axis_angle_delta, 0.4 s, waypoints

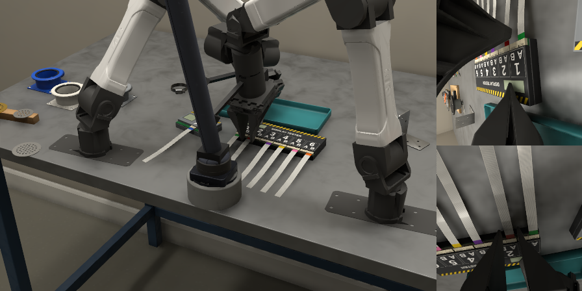R 183 6 27, 25 -3 -97, 13 99 0, 20. L 255 10 28, -54 -67 -52, 33 40 -85, 0. Camera -841 -388 647, 79 35 -50, 40 -92 -2

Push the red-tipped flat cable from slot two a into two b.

right position: 0.2 0.0 -0.3; rotation: -0.93 0.38 -0.01 0.4; gripper: 2.0
left position: 0.0 0.0 0.0
